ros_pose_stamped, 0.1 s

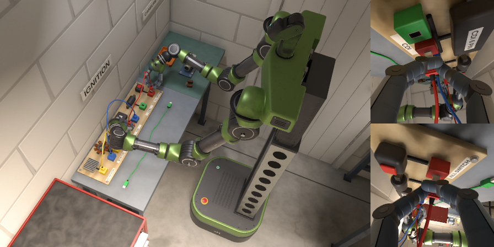R 645 -122 72, -2 69 -73, -93 -28 -24, 0, tips 0 -13 145, 12 -6 141, -12 15 146. L 648 161 73, -5 -68 -73, 92 -32 23, 1, tips 0 13 145, 12 5 140, -12 -15 147. Base. Camera 69 1012 1631, 16 -52 -84, -92 -38 6
right_pose: {position: {x: 0.6448, y: -0.1224, z: 0.0718}, orientation: {x: -0.772, y: 0.518, z: 0.214, w: 0.300}}
right_gripper: {position: 0.0004}
right_thumb: {thumb_x: 0.0000, thumb_y: -0.0131, thumb_z: 0.1449}
right_index: {index_x: 0.0115, index_y: -0.0060, index_z: 0.1406}
right_middle: {middle_x: -0.0115, middle_y: 0.0147, middle_z: 0.1465}
left_pose: {position: {x: 0.6482, y: 0.1615, z: 0.0727}, orientation: {x: 0.780, y: 0.505, z: -0.223, w: 0.295}}
left_gripper: {position: 0.0006}
left_thumb: {thumb_x: 0.0000, thumb_y: 0.0129, thumb_z: 0.1447}
left_index: {index_x: 0.0115, index_y: 0.0054, index_z: 0.1405}
left_middle: {middle_x: -0.0115, middle_y: -0.0149, middle_z: 0.1466}
base: {forward: 0.0000, left: 0.0000, turn_left: 0.000}

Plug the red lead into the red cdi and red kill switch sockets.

right_pose: {position: {x: 0.6438, y: -0.1150, z: 0.0659}, orientation: {x: -0.772, y: 0.519, z: 0.214, w: 0.300}}
right_gripper: {position: 0.0000}
right_thumb: {thumb_x: 0.0000, thumb_y: -0.0012, thumb_z: 0.1400}
right_index: {index_x: 0.0115, index_y: -0.0057, index_z: 0.1407}
right_middle: {middle_x: -0.0115, middle_y: -0.0077, middle_z: 0.1358}
left_pose: {position: {x: 0.6464, y: 0.1541, z: 0.0668}, orientation: {x: 0.780, y: 0.505, z: -0.223, w: 0.295}}
left_gripper: {position: 0.0000}
left_thumb: {thumb_x: 0.0000, thumb_y: 0.0015, thumb_z: 0.1400}
left_index: {index_x: 0.0115, index_y: 0.0052, index_z: 0.1406}
left_middle: {middle_x: -0.0115, middle_y: 0.0076, middle_z: 0.1358}
base: {forward: 0.0000, left: -0.0001, turn_left: 0.000}
